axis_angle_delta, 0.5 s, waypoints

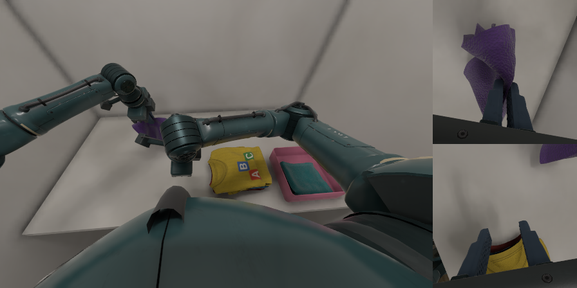R 368 22 961, 40 11 -91, 91 -18 37, 38. L 595 125 961, 34 -5 -94, 93 -15 35, 7. Base. Head -14 50. Camera 104 -19 1336, 62 -16 -77, -24 -97 0

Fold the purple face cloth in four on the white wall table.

right position: 0.0 0.0 0.0
left position: 0.0 0.0 0.0; rotation: 0.35 -0.12 -0.93 0.3; gripper: 0.4
base: 0.0 0.0 0.0
